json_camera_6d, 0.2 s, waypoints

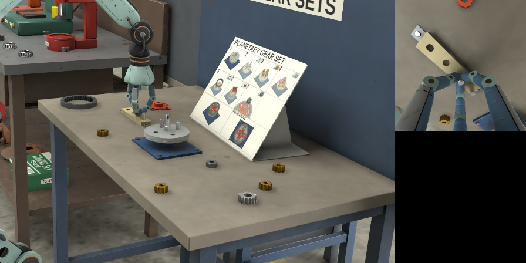R -187 -68 2026, -5 95 32, 73 25 -64, 7, tips 0 -10 146, 10 6 146, -11 6 146. Base. Camera 619, 5 -95 -32
{"arm": {"position": [-0.187, -0.068, 2.026], "rotation": [0.681, -0.201, 0.704, 0.730, 0.251, -0.635], "gripper": 0.007, "thumb": [0.000, -0.010, 0.146], "index": [0.010, 0.006, 0.146], "middle": [-0.011, 0.006, 0.146]}, "base": [0.000, 0.000, 0.000]}

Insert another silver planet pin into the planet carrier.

{"arm": {"position": [-0.186, -0.085, 2.020], "rotation": [0.681, -0.201, 0.704, 0.730, 0.250, -0.636], "gripper": 0.000, "thumb": [0.000, -0.002, 0.141], "index": [0.000, 0.000, 0.140], "middle": [0.000, 0.000, 0.140]}, "base": [0.000, 0.000, 0.000]}
